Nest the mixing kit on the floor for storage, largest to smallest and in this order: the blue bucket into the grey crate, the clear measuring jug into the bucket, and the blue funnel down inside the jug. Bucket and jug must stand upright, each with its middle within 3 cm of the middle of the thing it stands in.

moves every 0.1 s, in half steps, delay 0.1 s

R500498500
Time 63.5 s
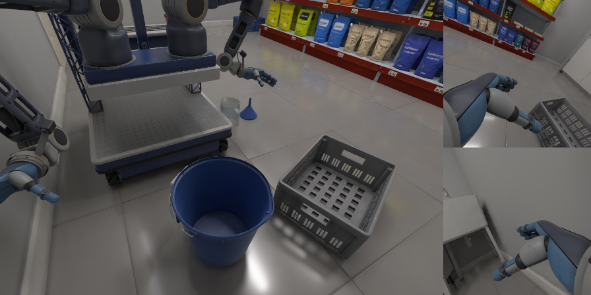C540 R421576299577513437442471423080t513490603i518589604m503590605r489590602e384501346 L555595478564533430429488430081t513510603i518411604m503411605r489410602e535512523

R505492497498498502500 L500498500
R511480492497492506500
R521466483494486511500
R530454476490482515500
R536446475489478519500
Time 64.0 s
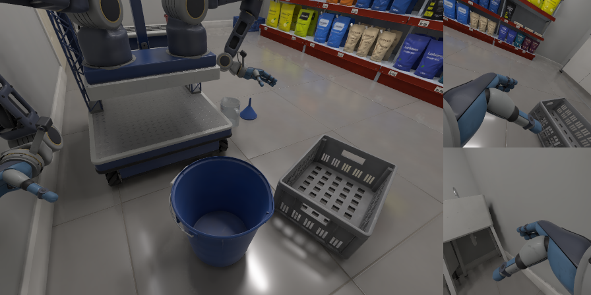C540 R424571296580516443450465421080t513490603i518589604m503590605r489590602e386497346 L555595478564533430429488430081t513510603i518411604m503411605r489410602e535511523

R540442474487476520500
R542442474485474520500
R546444479487474520500m500499500r500499500
R545446481487474520500
R545450485485472522500t500501500i500499500
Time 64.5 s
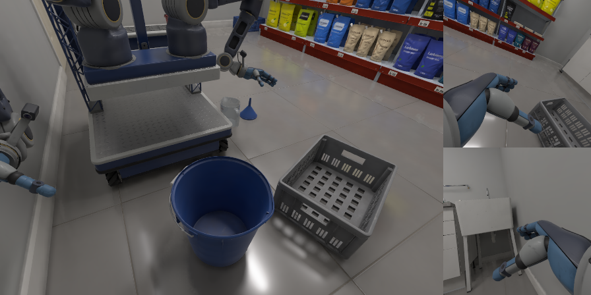C540 R436557290588526460477449417080t513490603i518589604m503589605r489589602e394484349 L555595478564533430429488430081t513510603i518411604m503411605r489410602e535511523

R544458488483472522500t500504501i500498501m500499500
R546462493483474520500t500509502i500495501m500497500
R545468499485472520500t500506502i500496501
R542472504485472520500t500502500i500499500r500499500
R541480508483474520500t500496499i500502500m500501500
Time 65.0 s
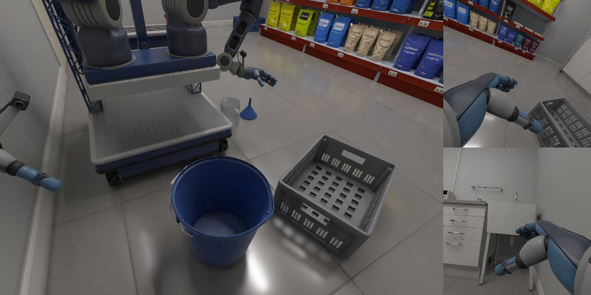C540 R449547288590539479510435424076t513497605i518584605m503586605r489589602e402477352 L555595478564533430429488430081t513510603i518411604m503411605r489410602e535511523

R538486514483474520500t500496499i500501500m500499500r500497500
R537496522483472520500m500499500r500498500
R534504527483472520500t500501500r500499500
R533514535483472520500t500505501i500499500r500498500
R530524543483472520500t500509502i500496501m500498500r500496500
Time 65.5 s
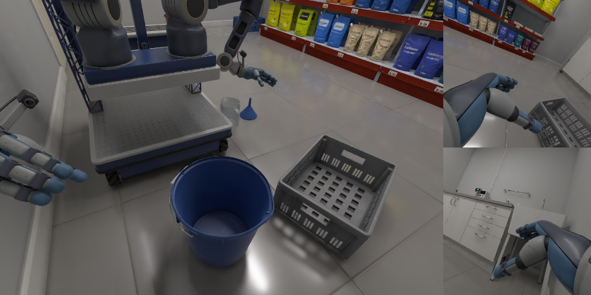C540 R459547293584554494541430442079t513494604i518585605m503586605r490586602e408474353 L555595478564533430429488430081t513510603i518411604m503411605r489410602e535511523

R526538555481472519500t500503500i500499500m500499500
R523550564481472517500t500509501i500495501m500497500r500496500
R516562571483474518500t500499499i500497499m500495500
R509570576483474518500t500505500i500496500m500496500r500496500e528520490
R502574577481476515500t500498499i500499499m500496500
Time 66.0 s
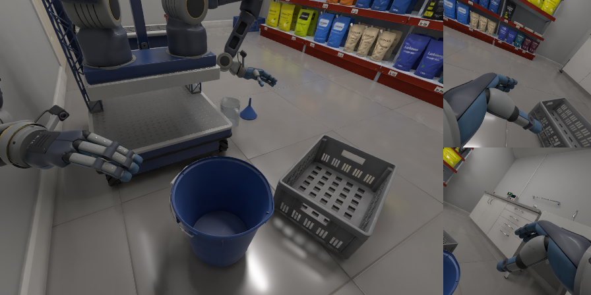C540 R465561310574568504565431467066t513502605i518579606m503581605r490580602e414476352 L555595478564533430429488430081t513510603i518411604m503411605r489410602e535511523

R501576577482476513500t500504500i500498500r500496500
R499576577484476514500t500513500i500493501m500495500
R497576576483474516500t500503500i500498500m500498500r500497500
R495578574481476515500t500508499i500494500m500496500
R495580570482478513500t500498499i500502499m500499500r500498500
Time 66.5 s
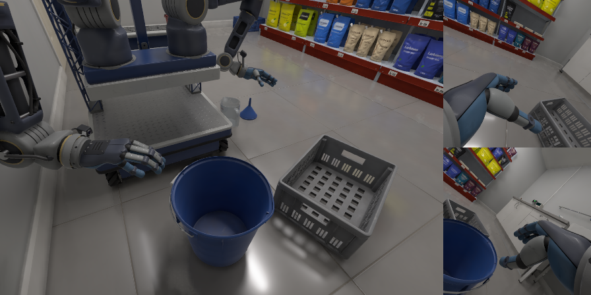C540 R464583331562578507578438495053t513509605i518574606m503576605r490575602e420484348 L555595478564533430429488430081t513510603i518411604m503411605r489410602e535511523

R503580557486482510500t500505499i500498500m500496500
R510578540493488507500t500494500i500501500m500498500
R515564522495492503500m500499500
R513546510
R510526501
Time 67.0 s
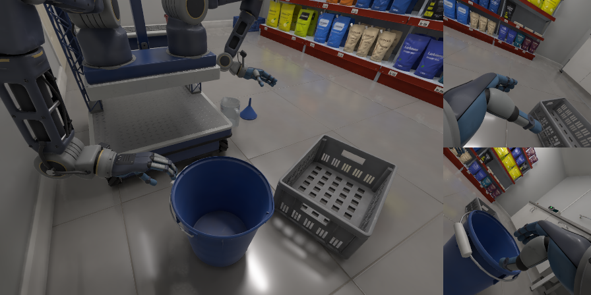C540 R466603342556583507582444511053t513507605i518573606m504573605r490574602e425498344 L555595478564533430429488430081t513510603i518411604m503411605r489410602e535511523

R504508501
hold
hold
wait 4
R498496500
hold
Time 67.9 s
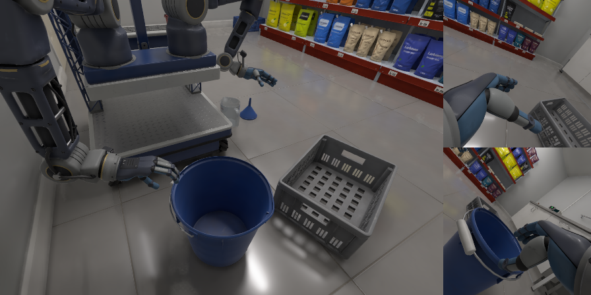C540 R467605342556583507582444511055t513506605i518573606m504573605r490574602e425501343 L555595478564533430429488430081t513510603i518411604m503411605r489410602e535511523

hold
R500500502
R503512505
R507528505t500502500i500498500m500498500r500497500
R511544506t500505500i500499500
R515554506500500502500t500504500i500497500m500495500r500496500e515554494
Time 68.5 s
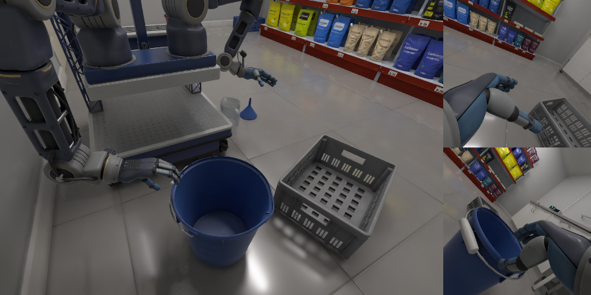C540 R468608343556583507582444511054t513506605i518573606m504573605r490573602e426504343 L555595478564533430429488430081t513510603i518411604m503411605r489410602e535511523

R516556504t500503500i500497500r500496500e517552496
R514552504t500504500m500495500r500495500e512550498
R510540503i500497500
R508528501i500496500
R504514501t500503500i500498500m500499500
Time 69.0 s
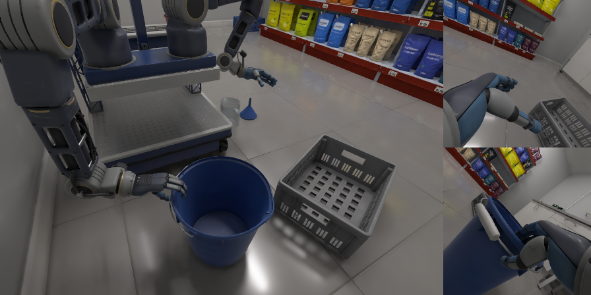C540 R472622344555583507583445511043t513512605i517569606m504566605r490567602e429518341 L555595478564533430429488430081t513510603i518411604m503411605r489410602e535511523

Rt500509498i500496499m500497499
Rt500499500i500499500m499500500
Rt500504500i500495500m500495500r500495500
Ri500495500
Ri500494500m500495500r500495500
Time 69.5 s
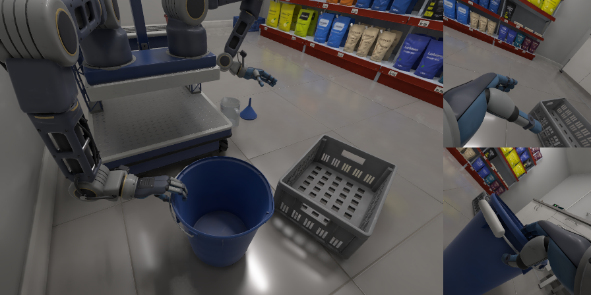C540 R472624344555583507583445511035t513516604i517565606m503564605r490565602e429520341 L555595478564533430429488430081t513510603i518411604m503411605r489410602e535511523

Rt500504500i500494500m500495500r500495500
Ri500495500m500495500r500495500
Rt500504500i500494500m500495500r500495500
Rt500504500i500494500m500495500r500495500
Rt500504500i500494500m500495500r500495500
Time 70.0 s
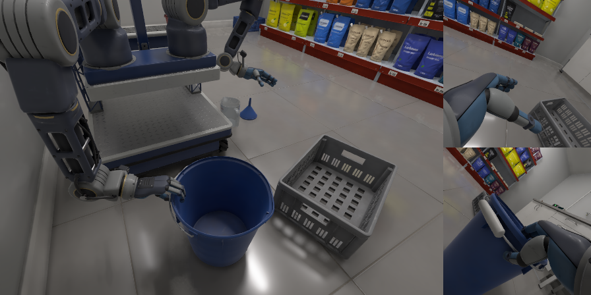C540 R472624344555583507583445511021t513522604i517555606m503555605r490557602e429520341 L555595478564533430429488430081t513510603i518411604m503411605r489410602e535511523

Rt499504500i500494500m500495500r500495500
Rt499504500i500494500m500495500r500495500
Rt500505500i500494500m500495500r500495500
Rt500499500i500494500m500495500r500495500
Rt500499500i500498499m500495500r500495500
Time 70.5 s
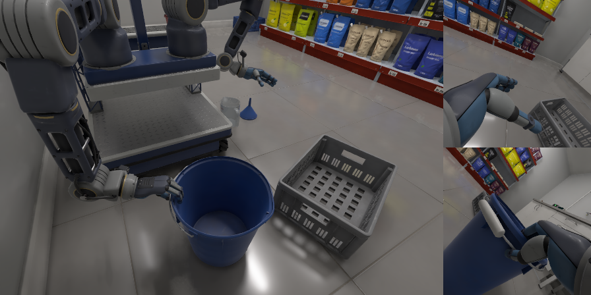C540 R472624344555583507583445511008t512527605i517547606m503548605r490549602e429520341 L555595478564533430429488430081t513510603i518411604m503411605r489410602e535511523

Rt501507498i500493497m500499499r500492500
Rt502522493i499488495m500497498
Rt504533486i499484492m500495496
R500500500500500498500t505536483i499484492m501494497r501495497
Rt505534484i500486493r501493496
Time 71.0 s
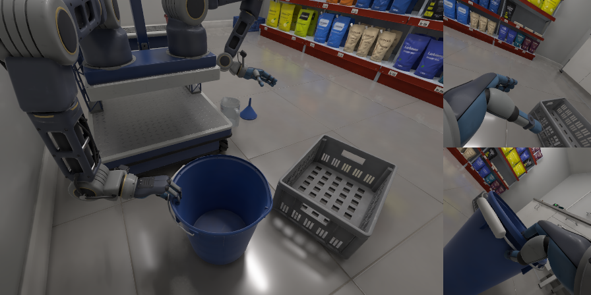C540 R472624344554584507583445510004t512526605i517542605m503542603r489542604e429519341 L555595478564533430429488430081t513510603i518411604m503411605r489410602e535511523

Rr502491496
Rt505531485m500495497r502492496
hold
R500494500 L500500502t500499500i500501500r500501500
R500478500t504531485r500494497 L496504512504504501500m500501500
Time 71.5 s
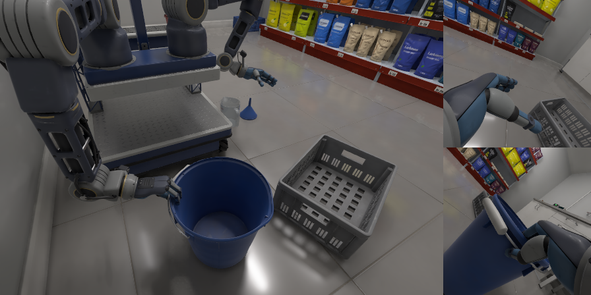C540 R472624344554584507583445511001t513528604i515542605m504541603r490541603e429519341 L555595478564533430429488430081t513510603i518411604m503411605r489410602e535511523

R500458500 L494508523510508501500t500498501i500503501m500502500r500503500
R504434499 L493514535517512505500i500502501m500503500
R509414497 L489518545523514508500t500496501i500504501m500505500r500504500
R521400497 L486522554525518508500t500493502i500504501m500501500r500503500
R533396497501498496500 L485526558527520510500t500495500i500503500m500504500r500504500
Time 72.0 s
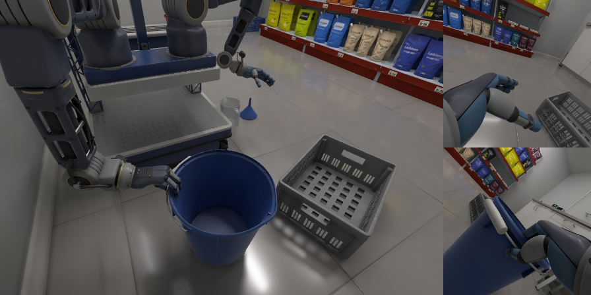C540 R473612344554584507583446510001t513528604i515542605m504541603r488541602e430507343 L553599485557543430424494435081t513508604i518415605m503414605r490414602e535508523

R545398495501496496500 L483528560528520512500t500494501i500501500m500502500r500504500
R556404492 L481526560528520512500t500487501i500506501m500505500r500504500
R565410496501496496500 L481526560528522512500t500498499i500503499m500505500r500504500
R573414497501496494500e531442537 L481526560528522514500t500501499i500502499m500505500r500505500
R577418499499496492500 L479526560528520516500t500502499i500501499m500505500r500504500
